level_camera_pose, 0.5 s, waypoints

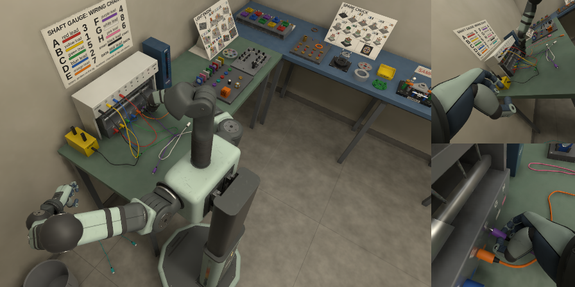R -314 1221 1176, -71 70 7, 53 46 71, 2, tips 14 28 90, 16 48 91, 5 38 52, -8 36 47. L -436 1003 504, 21 91 36, 15 34 -93, 14, tips 14 -21 90, 14 -58 91, 6 -37 62, -8 -34 55. Base. Camera 2106, 7 79 62, 100 -8 0
R421805544429570507553546571002t500500500i500500500m500500500r500500500 L391751376521591536515534407014t500500500i500500500m500500500r500500500 B500500500

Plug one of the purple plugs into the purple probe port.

R421804544429570507553546571000t503516492i503485490r500501500 L391751376521591536515534407013i500499500m500501500 B500499500
